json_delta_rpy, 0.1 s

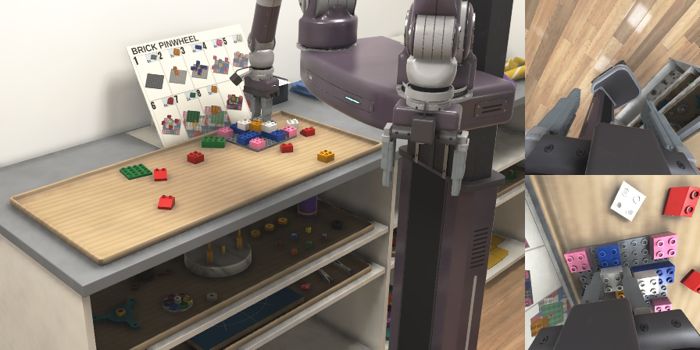R 13 -633 52, 1 -1 -100, -36 93 -1, 30. L 187 336 281, 1 1 -100, 71 -71 0, 94. Base. Camera 837 1161 742, -38 -83 -40, -91 42 -1

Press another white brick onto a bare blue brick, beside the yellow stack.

{"right": {"grip": 0.48}}
